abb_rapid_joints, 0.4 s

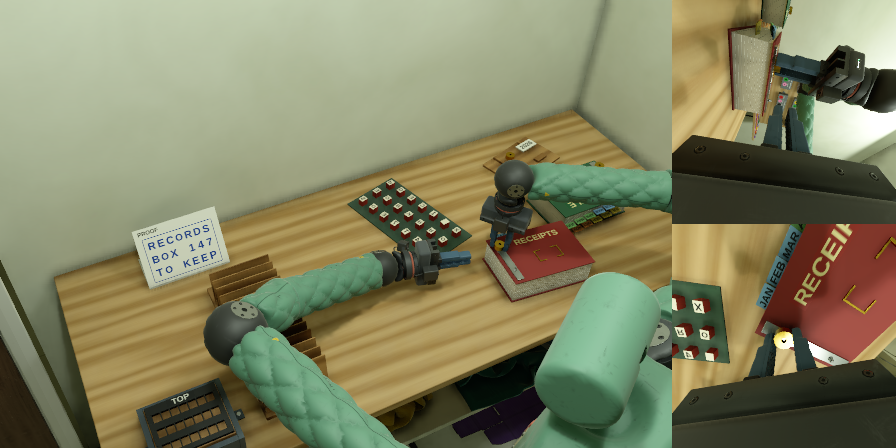R joints 66 85 -64 128 -91 92 115, 549 -473 89, 0 0 -100, -95 -31 0, 23. L joints 94 6 -116 94 32 44 -38, 569 -362 102, -56 -83 0, 1 0 100, 7. Torso joints 547. Base. Camera -101 680 1388, 52 -49 -70, -68 -73 -1
T_ROB_R: MoveAbsJ [66.3,85.3,-64.4,128.5,-90.8,92.5,114.7], vmax, fine, tool0;
T_ROB_R: g_MoveTo 23.2;
T_ROB_L: MoveAbsJ [94.3,5.8,-115.6,93.7,32.1,44.4,-38.0], vmax, fine, tool0;
T_ROB_L: g_MoveTo 6.7;
Set_torso [546.9];
Set_base [0.0,0.0,0.0];

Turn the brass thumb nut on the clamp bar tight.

T_ROB_R: MoveAbsJ [66.4,85.4,-64.3,128.5,-90.5,92.6,115.7], vmax, fine, tool0;
T_ROB_R: g_MoveTo 38.2;
T_ROB_L: g_MoveTo 8.3;
